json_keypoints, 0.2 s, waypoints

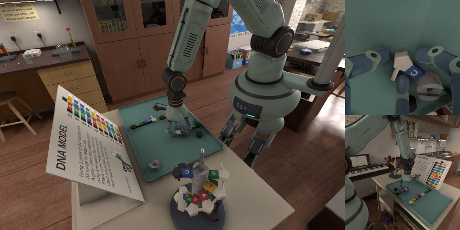R 391 -121 21, -4 1 -100, -100 -1 4, 39, tips 0 -28 146, 23 14 146, -24 14 146. Base. Camera 754 290 520, -51 -62 -60, -75 66 -5
{"arm": {"points": [395.7, -121.4, 141.1, 420.3, -120.2, 20.1, 361.6, -120.8, 22.3], "thumb": [0.0, -27.7, 146.2], "index": [23.5, 13.6, 146.4], "middle": [-23.6, 13.5, 146.1]}, "base": [0.0, 0.0, 0.000]}

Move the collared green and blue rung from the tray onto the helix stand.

{"arm": {"points": [395.6, -121.5, 141.1, 416.2, -120.3, 20.2, 365.6, -120.8, 22.2], "thumb": [0.0, -23.8, 146.2], "index": [19.5, 11.6, 146.4], "middle": [-20.6, 11.5, 146.1]}, "base": [0.1, 0.0, 0.000]}
